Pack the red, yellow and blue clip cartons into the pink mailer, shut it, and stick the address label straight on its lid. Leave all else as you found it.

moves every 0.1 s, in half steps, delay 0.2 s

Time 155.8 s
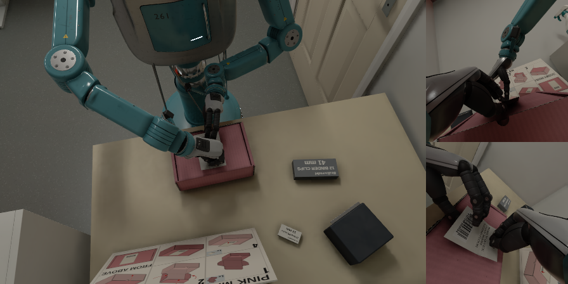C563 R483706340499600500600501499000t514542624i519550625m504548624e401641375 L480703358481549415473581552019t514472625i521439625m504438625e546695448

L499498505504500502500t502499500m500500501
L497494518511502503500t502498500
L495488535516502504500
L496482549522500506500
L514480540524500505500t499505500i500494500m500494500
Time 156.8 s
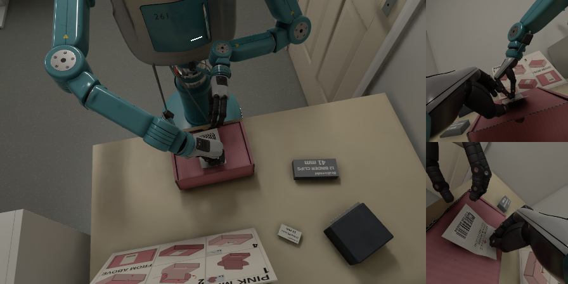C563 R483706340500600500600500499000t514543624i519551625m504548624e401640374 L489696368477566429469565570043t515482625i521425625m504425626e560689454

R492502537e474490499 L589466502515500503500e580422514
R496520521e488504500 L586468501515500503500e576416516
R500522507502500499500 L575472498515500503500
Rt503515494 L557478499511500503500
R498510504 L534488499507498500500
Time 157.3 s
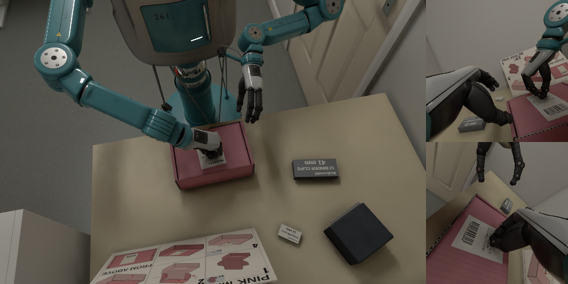C563 R482706346500600499600500498000t514543624i519550625m504548624e396638374 L513687369475575439468553579070t515496625i521411625m504411626e580669457

R499498505 L515496498
R496490516 L503498498500500500500
R492490535
R492502537
R495518524 L500502500
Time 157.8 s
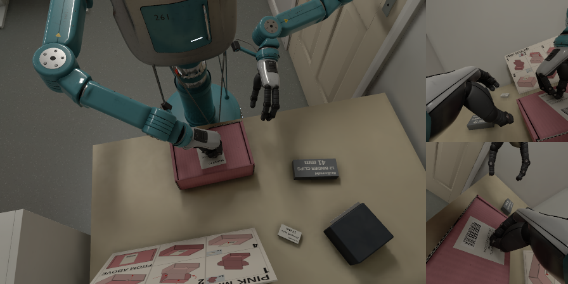C563 R481705348500600500600500498000t514543624i519551625m504548624e394637374 L519685368475578442467549581070t515496625i521411625m504411626e583664459

R498522508
hold
R499508503
R499496505e502488499
R497490518 L500500500
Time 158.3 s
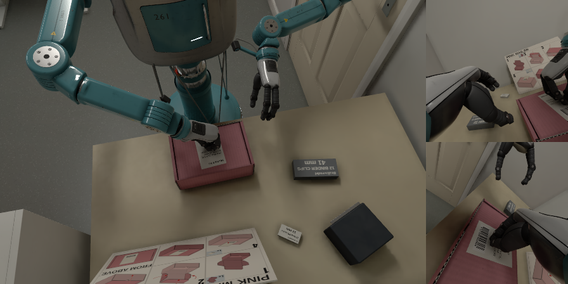C563 R480706352501600500600499498000t514543624i519551625m504548624e392637374 L519685369475578442467549581070t515496625i521411625m504411626e583664459

R493488536
R491502540
R494516522
R500520507
R501512502
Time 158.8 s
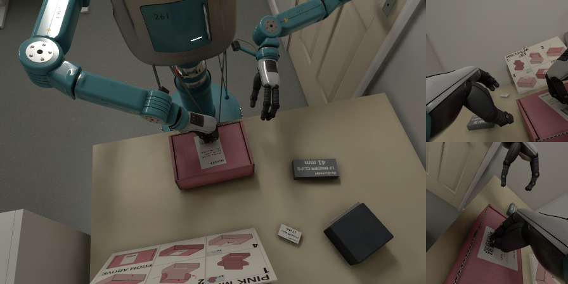C563 R479706359500600500600500498000t514543624i519551625m504548624e390633374 L519685369475578442467549581070t515496625i521411625m504411626e583663459

hold
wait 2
R501490502
R497468499t503514494
R482450492t502502498i501500499m500507501
R458448487t501479502i502522502m499525503e459468505
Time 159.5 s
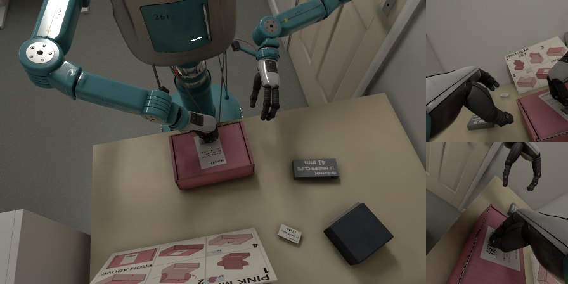C563 R479704359500600500600500499000t514543624i519551625m504548624e389632374 L519685368475578442467549581070t515496625i521411625m504411626e583663459

R432452482t501465502i501533501m500536502e437472511
R413456474t501465501i501533500m501527500e419482519
R402460471m501518498e417490525
R400460470i500508499e420490530
R403462473e429492532
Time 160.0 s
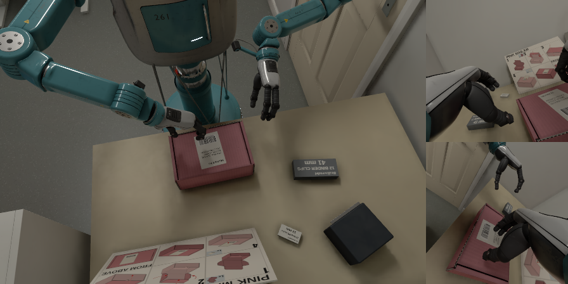C563 R460691354501600500600499498063t515508625i521587626m504585626e372626378 L519685369475578442467549581070t515496625i521411625m504411626e583664459

R410464473e439492531
R431472480
R453480486
R474490492
hold
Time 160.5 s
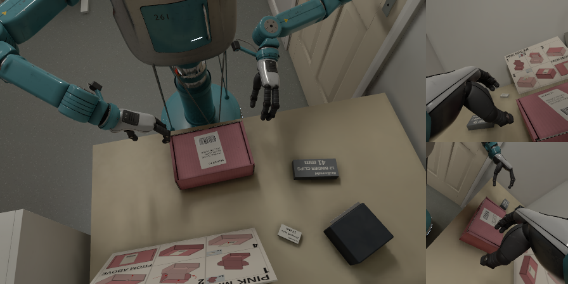C563 R440683348501600500600499499070t515504624i521589626m504589625e357625385 L519685369475578442467549581070t515496625i521411625m504411626e583664459

hold
hold
hold
hold
hold
